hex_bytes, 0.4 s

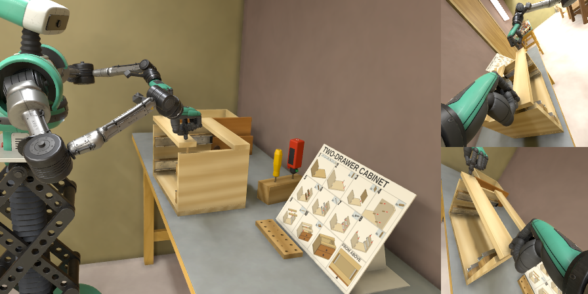R -91 369 1284, 15 94 29, 44 -33 84, 0, tips 21 44 81, 18 48 125, 6 44 74, -10 40 66, -22 39 60. L -221 371 1635, 17 95 -27, -51 32 80, 0, tips 21 -44 80, 17 -48 125, 6 -43 75, -10 -40 66, -22 -39 59. Base. Camera 646, 2 30 95, 100 -5 0

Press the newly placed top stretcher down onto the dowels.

7FE7D787E800800800FFF8008008008008008008008008008008008008008008007FD82B883800800800FFF800800800800800800800800800800800800800800800800800800
